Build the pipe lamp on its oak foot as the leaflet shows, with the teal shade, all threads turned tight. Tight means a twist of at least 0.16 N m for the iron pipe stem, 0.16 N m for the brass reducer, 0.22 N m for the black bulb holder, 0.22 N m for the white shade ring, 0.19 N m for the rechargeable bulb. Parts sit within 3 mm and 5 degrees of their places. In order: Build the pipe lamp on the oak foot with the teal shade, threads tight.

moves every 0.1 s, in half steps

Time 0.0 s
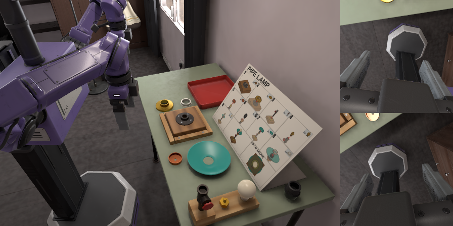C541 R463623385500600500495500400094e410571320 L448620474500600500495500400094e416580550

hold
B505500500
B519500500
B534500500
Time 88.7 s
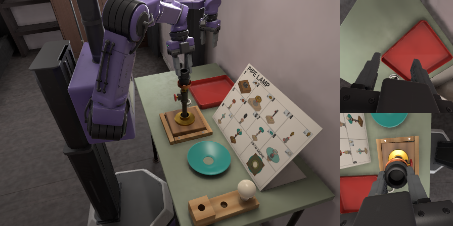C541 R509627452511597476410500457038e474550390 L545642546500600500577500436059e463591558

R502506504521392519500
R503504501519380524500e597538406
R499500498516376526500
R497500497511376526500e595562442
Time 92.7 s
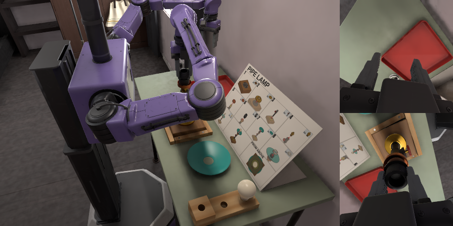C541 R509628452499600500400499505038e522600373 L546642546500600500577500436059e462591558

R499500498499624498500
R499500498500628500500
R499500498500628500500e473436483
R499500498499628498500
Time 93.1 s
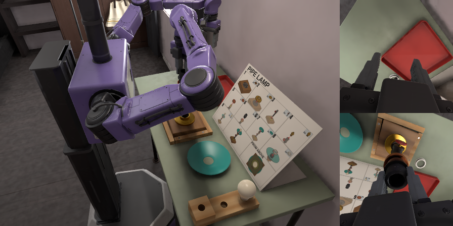C541 R509628452500600500438499578038e518588369 L546642546500600500577500436059e463591558

R499500498498626501500e468440492
R499500498498626501500
R499500498498626501500e462440497
R499500498498628501500
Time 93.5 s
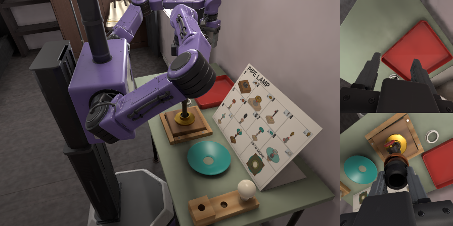C541 R509628452499600501518500598038e511576368 L546642546500600500577500436059e463591558

R499500498497628499500e455442502
R499500498497628499500
R499500498497626499500
R499500498498626501500e444446511
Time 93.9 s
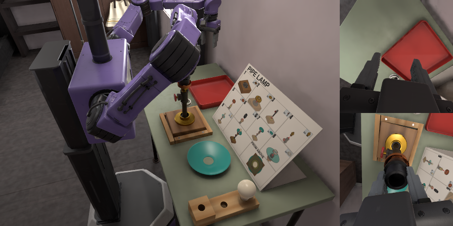C541 R509628452500600500586500551038e501565368 L546642546500600500577500436059e463591558

R497500499500626500500
R497500499500628500500e443454518
R497500499498628501500
R497500499498628501500
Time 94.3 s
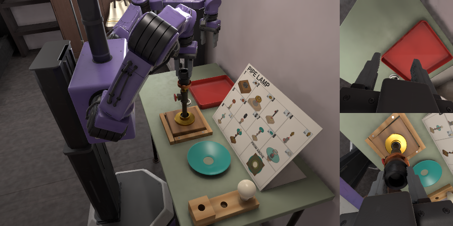C541 R509628452500600500595500469038e490556371 L546642546500600500577500436059e463590558

R497500499498626501500e452474521
R497500499500626500500e481492511
R499500498500626500500e501500502
R499500498500628500500e504502500
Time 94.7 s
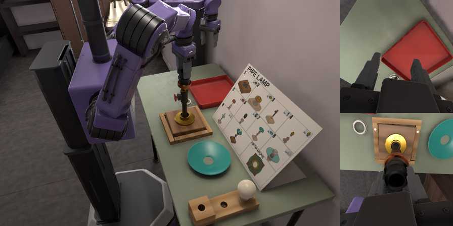C541 R509629452500600500540500408038e484552374 L546642546500600500577500436059e463591558

R500500500500628500500e504502500
R500500500500628500500e503502501
R500500500500626500500e497498503
R500500500500626500500e479490511
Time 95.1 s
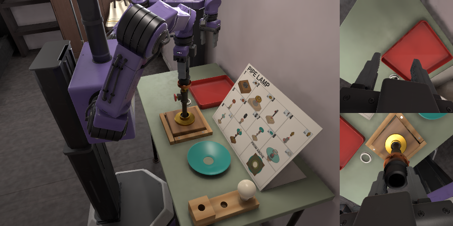C541 R509629452500600500458500409038e484553374 L546642546500600500577500436059e463591558

R500500500500628500500
R498500501500628500500e436476534
R500500500500628500500
R499500498498602501500
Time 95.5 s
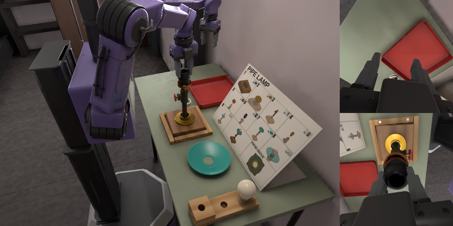C541 R509629452500600501404500472038e474549380 L546642546500600500577500436059e463591558

R499500498497556499500
R499500498497518499500
hold
R499500498500500500500
hold
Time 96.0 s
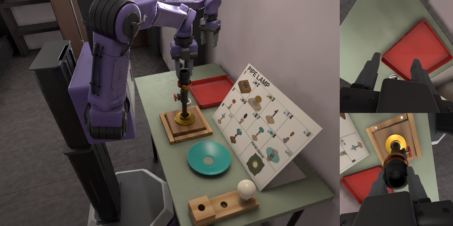C541 R509629452500600500401500487038e469548383 L546642546500600500577500436059e463591558

R500500500500498500515
R500500500500494500500
R500500500500482500500e516502491
R499500498500448500500
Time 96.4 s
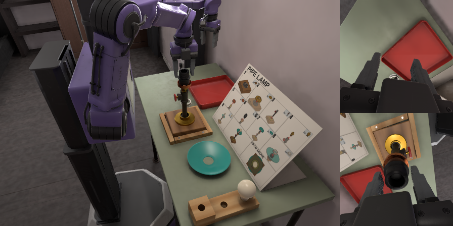C541 R509629452500600500402500482053e470548382 L546642546500600500577500436059e463591558

R499500498500412500500
R499500498500386500500e565522463
R500500500500374500500
R502500499501370502500e576534463
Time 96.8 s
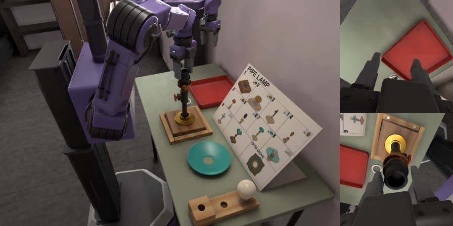C541 R509629452500600500435500424053e481551376 L546642546500600500577500436059e462591558

R502500499500370500500
R500500500500370500500e571544472
R498500501500370500500
R500500500500370500500e566552481
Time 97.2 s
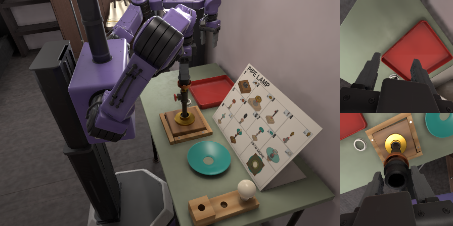C541 R509629452500600500517500401053e494559370 L546642546500600500577500436059e462591558

R502500499500370500500
R499500498500370500500e559556490
R499500498498370501500
R500500500498370501500e551560498
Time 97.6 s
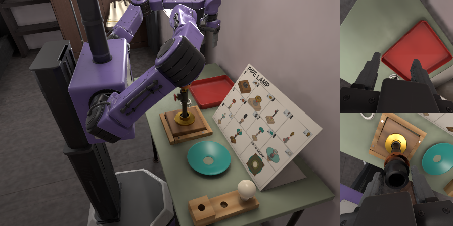C541 R509628452500600500586500449053e505569368 L546642546500600500577500436059e462591558

R500500500500370500500
R500502500500370500500e545564503
R498502501500370500500
R500500500500370500500e538566512
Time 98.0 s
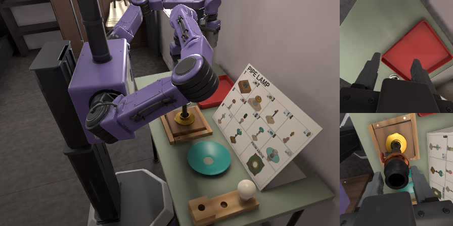C541 R509629452500600500594500534053e514581368 L546642546500600500577500436059e462591558

R500500500500370500500
R500500500500370500500e531568517
R500500500500368500500
R500500500500368500500e522564521
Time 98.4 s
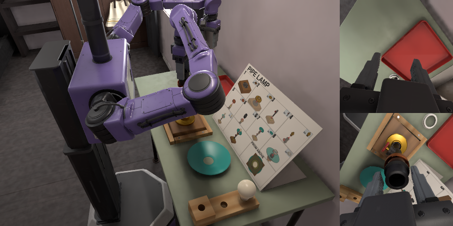C541 R509628452500600500535500594053e520594371 L546642546500600500577500436059e463591558

R500502500500370500500
R498502501500370500500
R498500501500370500500e506524508
R497500499500370500500e502506504
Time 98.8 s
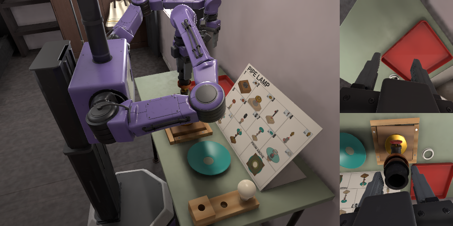C541 R509628452500600500450500587053e522603374 L546642546500600500577500436059e462591558

R499500498500370500500e499496498
R499500498500370500500e500502500
R500500500500370500500e501504502
R500500500500368500500e501504502
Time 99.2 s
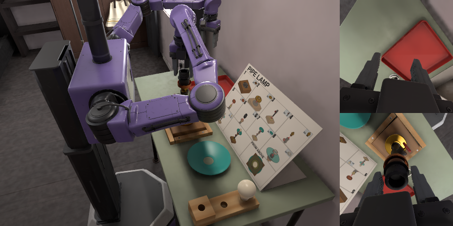C541 R509628452500600500402500518053e522603374 L546642546500600500577500436059e462591558

R500500500500376500500e501504502
R500500500500418500500
R500498500500464500500
hold
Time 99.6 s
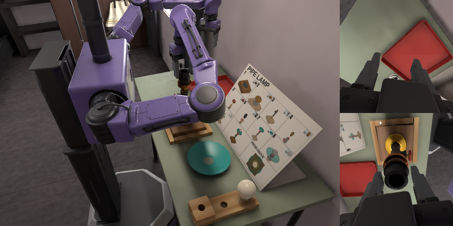C541 R509628452500600500408500460053e523604375 L546642546500600500577500436059e463591558

hold
hold
R500500500500500500479
hold
hold
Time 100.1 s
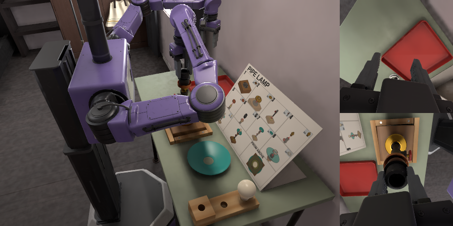C541 R509628452500600500408500460038e523604375 L546642546500600500577500436059e463591558

hold
R499500498500526500500
R499500498500572500492
R499500498500610500500
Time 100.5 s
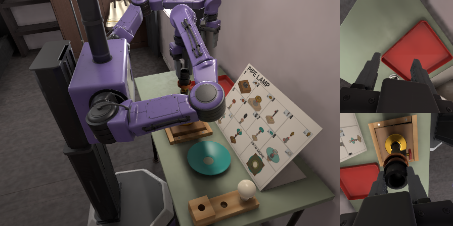C541 R509628452500600500402500478038e522601374 L546642546500600500577500436059e463591558

R499500498500628500500
R499500498500632500500e478436479
R499500498500632500500
R499500498500630500500e472438486
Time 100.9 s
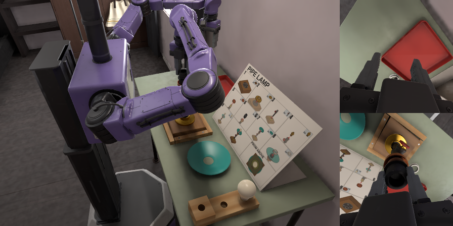C541 R509628452500600500420500560038e518589369 L546642546500600500577500436059e463591558

R499500498500630500500
R499500498498630501500e465438493
R499502498498632501500
R499502498498632501500
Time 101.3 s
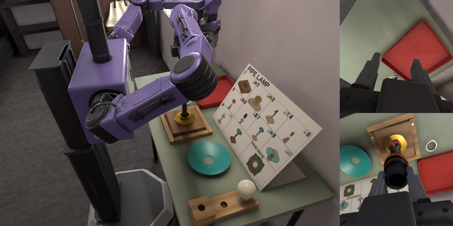C541 R509628452500600500494500600038e511577368 L546642546500600500577500436059e463591558

R499502498498630501500e453440503
R499502498498630501500
R499502498498630501500e447446509
R499502498498630501500
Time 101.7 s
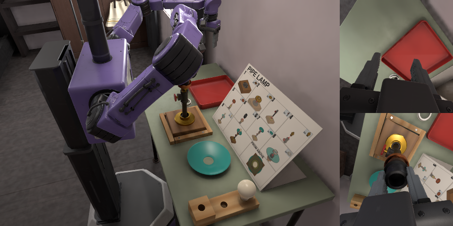C541 R509628452500600501573500569038e502565368 L546642546500600500577500436059e463591558

R499502498498630501500e443448518
R499502498498630501500
R499502498498630501500e437456525
R499500498498630501500e438462529
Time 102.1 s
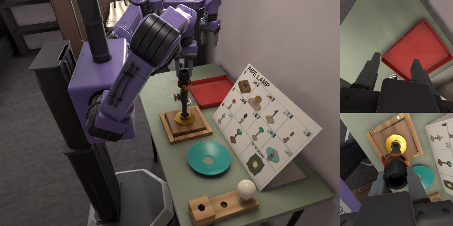C541 R509629452500600501599500489038e490556371 L546642546500600500577500436059e463591558

R499500498498630501500e461478521
R499500498498630501500e478488514
R499500498498630501500e491496508
R499500498499630503500e498498505
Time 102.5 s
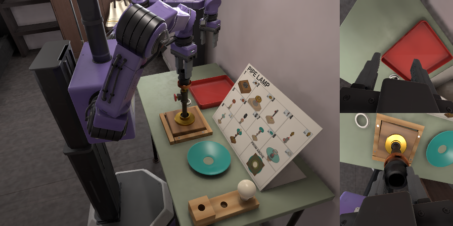C541 R509629452501600500556500417038e484552374 L546642546500600500577500436059e463591558

R499500498499630503500e501500502
R499502498501630502500e501500502
R499502498500632500500e503502501
R500502500500632500500e499500503
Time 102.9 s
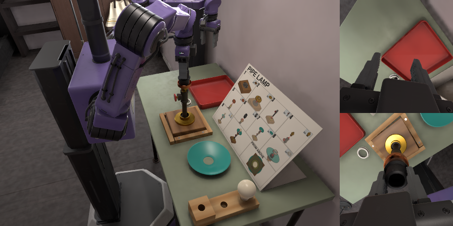C541 R509629452501600500472500404038e483552375 L546642546500600500577500436059e463591558

R500502500501630502500e475490513
R499502498501630502500e448480527
R497502499500630500500
R499502498500606500500e444482533
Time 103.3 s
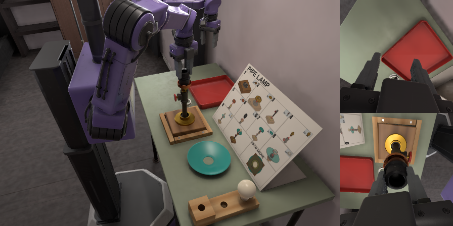C541 R509629452500600500409500459038e475549379 L546642546500600500577500436059e463591558

R499500498500558500500
R499500498500520500500
hold
hold
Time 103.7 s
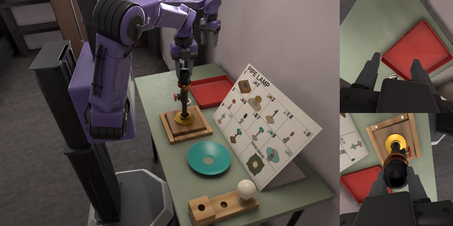C541 R509629452500600500401500484038e471548381 L546642546500600500577500436059e463591558

R499500498500494500515
R499500498500482500500
R500500500500448500500
R500500500500412500500e550516474
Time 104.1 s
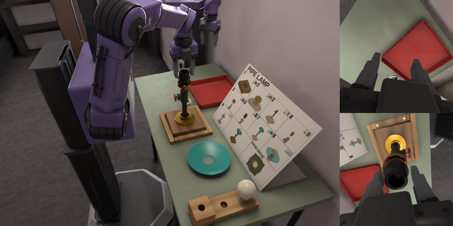C541 R509629452500600500404500471053e473548380 L546642546500600500577500436059e463591558

R500500500500384500500
R502500499500374500500e572530465
R500500500500370500500
R500500500500370500500e572542471
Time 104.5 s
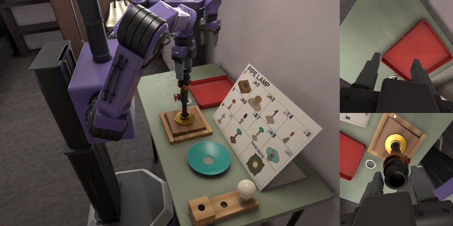C541 R509629452500600500455500411053e486554373 L546642546500600500577500436059e462591558

R500500500500370500500
R500500500500370500500e567550478
R500500500500368500500
R500500500500368500500e562556487
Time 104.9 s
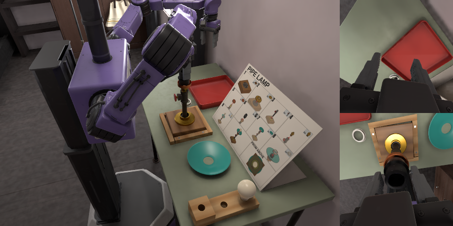C541 R509629452500600500540500408053e499563369 L546642546500600500577500436059e462591558

R500500500500370500500
R500502500500370500500e554560494
R500502500500370500500
R500500500500370500500e546564502
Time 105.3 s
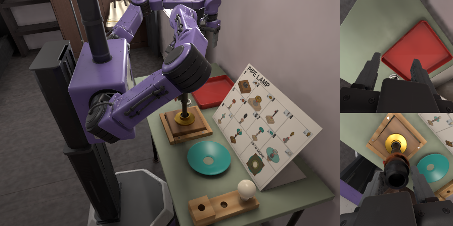C541 R509629452500600500596500472053e509574367 L546642546500600500577500436059e462591558

R500500500500370500500
R500500500500370500500e539566509
R499500498500370500500
R499502498500368500500e532566514
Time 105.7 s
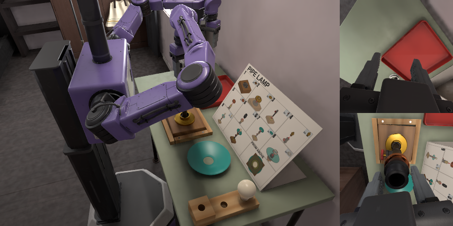C541 R509629452499600500583500556053e517586369 L546642546500600500577500436059e462591558

R500502500499368498500e529568518
R498502501499370498500
R500500500500370500500e519562524
R500500500500370500500
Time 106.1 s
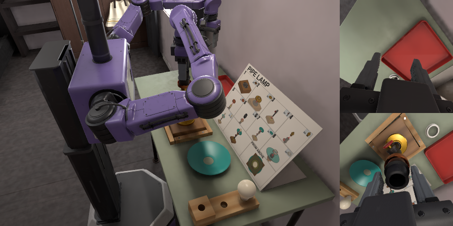C541 R509629452500600500510500599053e521598372 L546642546500600500577500436059e463591558

R500500500500370500500e509538516
R500500500500370500500e503516507
R498500501500370500500e501504502
R498500501500370500500e500498500
